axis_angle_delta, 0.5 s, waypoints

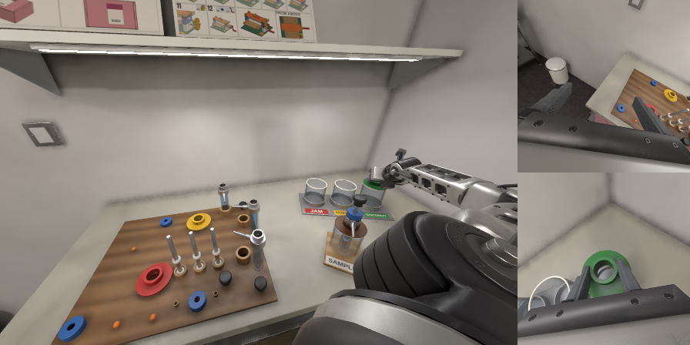R 151 -863 993, 33 -68 -65, -90 -43 -1, 45. L 450 247 1169, 82 -17 -54, -20 -98 1, 110. Base. Head -48 29. Camera 101 -68 1372, 59 -65 -48, -74 -67 0

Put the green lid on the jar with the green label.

right position: -0.3 0.2 -1.0; rotation: -0.84 -0.48 -0.24 0.1; gripper: 3.6
left position: 0.0 0.0 0.0
base: 0.0 0.0 0.0
